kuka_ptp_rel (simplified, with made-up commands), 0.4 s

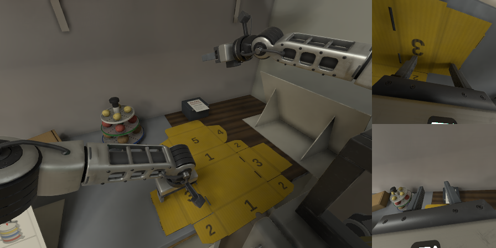R joints 108 68 -104 87 -101 24 18, 644 -383 366, 92 18 -34, 19 -98 0, 50. L joints 85 -17 -118 69 -101 64 -85, 415 -135 21, 24 1 -97, -4 100 0, 81. Torso joints 452. Base. Head -25 36. Camera 119 -37 520, 73 -34 -59, -42 -91 0

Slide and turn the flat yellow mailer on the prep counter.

R: PTP_REL {A1 0.06, A2 -0.20, A3 0.00, A4 -0.01, A5 -0.31, A6 0.15, A7 0.34}
L: PTP_REL {A1 -2.87, A2 3.12, A3 1.60, A4 2.12, A5 -4.61, A6 0.93, A7 0.43}
